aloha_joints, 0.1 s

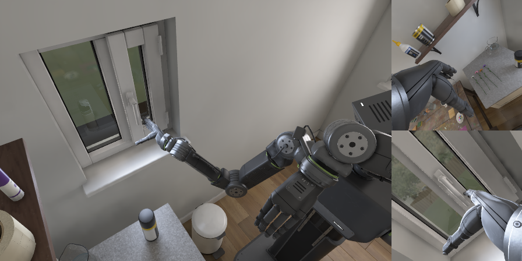R joints 25 14 39 104 -41 -47 113, 484 -647 405, 84 -54 -2, -53 -84 2, 81, tips 5 -16 100, 18 115 87, 0 126 90, -17 116 87, -26 102 74. L joints 164 7 -115 85 -51 77 -115, 411 -43 644, 0 0 -100, -100 0 0, 81, tips 13 10 103, 18 -89 104, 3 -90 105, -11 -90 102, -24 -88 86. Torso joints 892. Camera 688 44 1120, -41 -57 -72, -82 57 2
[2.857, 0.129, -2.008, 1.488, -0.889, 1.347, -2.005, 1.00, 0.013, 0.010, 0.103, 0.018, -0.089, 0.104, 0.003, -0.090, 0.105, -0.011, -0.090, 0.102, -0.024, -0.088, 0.086, 0.432, 0.247, 0.680, 1.811, -0.713, -0.814, 1.974, 1.00, 0.005, -0.016, 0.100, 0.018, 0.115, 0.087, 0.000, 0.126, 0.090, -0.017, 0.116, 0.087, -0.026, 0.102, 0.074, 0.892]

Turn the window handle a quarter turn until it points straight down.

[2.856, 0.120, -2.006, 1.483, -0.888, 1.347, -2.003, 1.00, 0.013, 0.010, 0.103, 0.018, -0.089, 0.104, 0.003, -0.090, 0.105, -0.011, -0.090, 0.102, -0.024, -0.088, 0.086, 0.331, 0.194, 0.591, 1.989, -0.770, -0.950, 1.981, 1.00, 0.005, -0.016, 0.100, 0.022, 0.120, 0.082, 0.003, 0.130, 0.085, -0.016, 0.121, 0.083, -0.032, 0.104, 0.072, 0.892]
